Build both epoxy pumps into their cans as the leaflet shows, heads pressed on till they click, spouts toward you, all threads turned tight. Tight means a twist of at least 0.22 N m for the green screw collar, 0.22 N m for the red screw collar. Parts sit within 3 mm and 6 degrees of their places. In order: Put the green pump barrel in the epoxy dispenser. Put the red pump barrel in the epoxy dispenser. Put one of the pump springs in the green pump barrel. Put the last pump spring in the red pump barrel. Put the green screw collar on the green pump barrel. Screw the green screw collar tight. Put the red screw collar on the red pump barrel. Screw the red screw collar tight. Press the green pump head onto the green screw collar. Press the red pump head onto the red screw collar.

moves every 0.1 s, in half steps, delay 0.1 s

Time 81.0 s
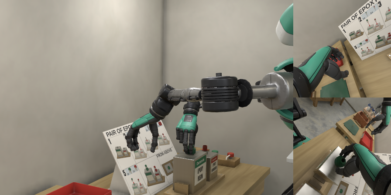C508 R545614701500600500477500403045t515516625i524576625m506576626r490540566l479539559e631562741 L499598644500600500589500454048t515484624i521422625m504421625r488421622l473419609e548537551

R500500500500390500500e404470431
R500500500500392500500t500506500i500495500m500494500
R499498503502392499500
R500498500502416499500t500506500i500495500
R501496502502458499500t500502499i500499500m500499499
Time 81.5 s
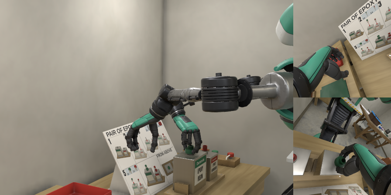C508 R545614700500600499568499427038t516519625i524573626m506572626r490540566l479539560e608557722 L499598644500600500589500454048t515484624i521422625m504421625r488421622l473419609e547537551

R502498504t500511498i499496499m500496498r500500499l500500499
Rt500519495i499492498m500492497r500500497l500500497
Rt501523494i499489497m500489496l501500497
R501500502503508501500r500500497
R501502502503524501500i499488498m500489497r500500497l501501498
